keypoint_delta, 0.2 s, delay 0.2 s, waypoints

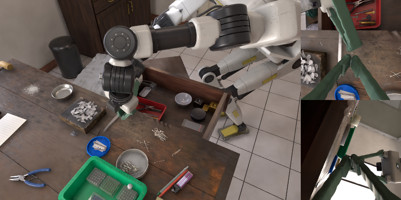R -106 578 514, -1 2 -100, 52 -85 -2, 1. L -126 564 480, -12 94 33, 75 30 -58, 1. Camera 762, -4 72 69, 100 5 0

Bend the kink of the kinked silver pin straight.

R501502502503495499497502500 L512509484488491524491493512
